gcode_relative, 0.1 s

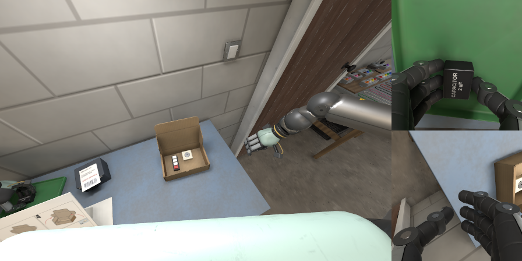R 426 -285 161, 5 38 -92, -2 93 38, 7, tips 0 -13 145, 23 12 146, 0 12 146, -23 12 146. L 294 793 25, -5 12 -99, -95 -32 1, 34, tips 0 27 145, 23 -25 147, 0 -25 147, -23 -25 147. Base. Head -3 52. Camera 128 -3 706, 61 -3 -79, -5 -100 0

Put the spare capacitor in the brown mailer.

T1 G91 G1 X0.0 Y0.0 Z0.0 A0.0 B0.0 C0.0 S7.5
T2 G91 G1 X0.0 Y0.0 Z0.0 A0.0 B0.0 C0.0 S16.9
T2 M100 (thumb) 0.0 -1.9 -0.7
T2 M100 (index) 0.0 1.1 0.0
T2 M100 (middle) 0.0 1.1 -0.5
T2 M100 (ring) 0.0 1.1 -0.5
